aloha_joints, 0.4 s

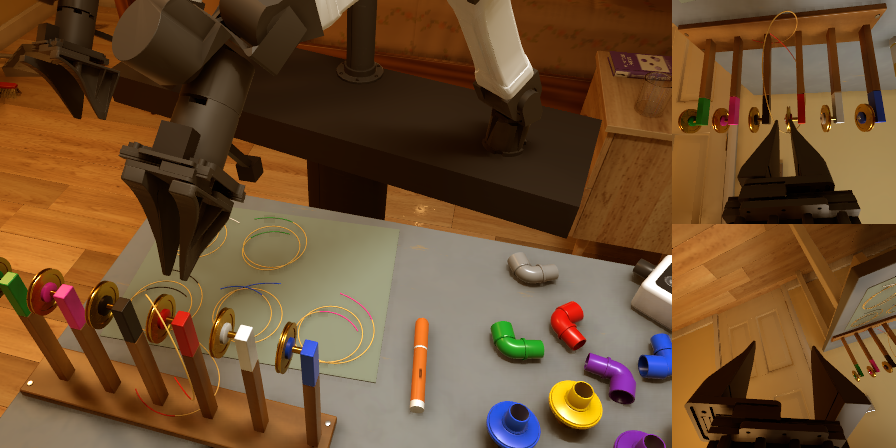R joints -22 -27 155 14 66 2, 307 -325 884, 68 16 -72, 14 93 34, 75. L joints 28 32 73 26 117 26, 586 89 994, 80 8 -59, -15 99 -7, 15. Camera 844 380 1399, -65 -31 -70, -44 90 0
[0.486, 0.563, 1.268, 0.460, 2.036, 0.460, 0.20, -0.388, -0.470, 2.705, 0.239, 1.155, 0.031, 1.00]

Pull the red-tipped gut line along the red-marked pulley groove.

[0.575, 0.662, 1.126, 0.534, 2.333, 0.683, 0.20, -0.388, -0.470, 2.705, 0.239, 1.155, 0.031, 1.00]
